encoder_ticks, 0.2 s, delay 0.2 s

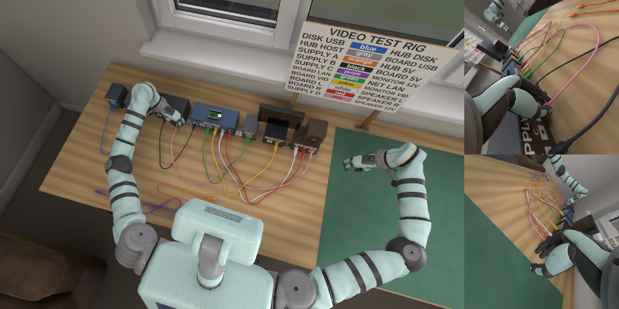R joints 99 84 -78 67 -73 100 60, 596 -384 864, 6 0 -100, -1 100 0, 20, tips 13 23 104, 20 56 105, 6 56 106. L joints 73 57 -21 59 140 -123 -34, 631 330 796, -1 0 -100, -1 100 0, 5, tips 13 -30 105, 21 -46 105, 7 -48 106. Torso joints 90. Base. Camera 172 -54 1792, 36 11 -93, 27 -96 -1
3176,3009,1161,2816,1222,3185,2735,20,13,23,104,20,56,105,6,56,106,2873,2700,1804,2719,3638,648,1664,5,13,-30,105,21,-46,105,7,-48,106,90,0,0,2048

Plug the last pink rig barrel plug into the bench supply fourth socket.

3176,3005,1160,2811,1222,3186,2733,20,13,23,104,20,56,105,6,56,105,2892,2689,1800,2683,3630,640,1649,0,15,-51,96,18,-35,101,4,-39,101,90,0,0,2048
